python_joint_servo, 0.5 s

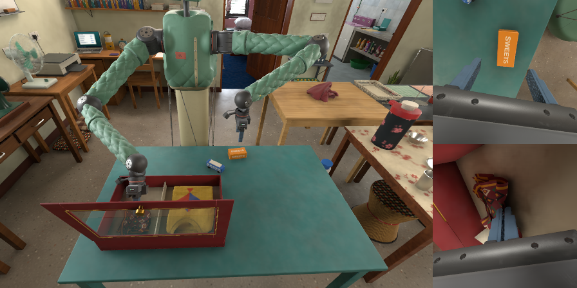R joints 59 34 -74 81 -149 57 -32, 995 -194 28, 66 0 -75, -75 1 -66, 2. L joints 104 59 -122 124 84 -69 -26, 624 287 160, 0 0 -100, -100 0 0, 80. Torso joints 728. Base. Camera 1502 96 813, -77 6 -63, 5 100 3
right.servo_j([1.024, 0.601, -1.290, 1.422, -2.602, 0.987, -0.563])
right.gripper.move(0.002)
left.servo_j([1.818, 1.023, -2.131, 2.159, 1.471, -1.205, -0.453])
left.gripper.move(0.080)
torso.move(0.728)
base.move(0.000, 0.000, 0.000)

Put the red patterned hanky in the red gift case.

right.servo_j([1.019, 0.611, -1.290, 1.439, -2.606, 0.992, -0.556])
right.gripper.move(0.000)
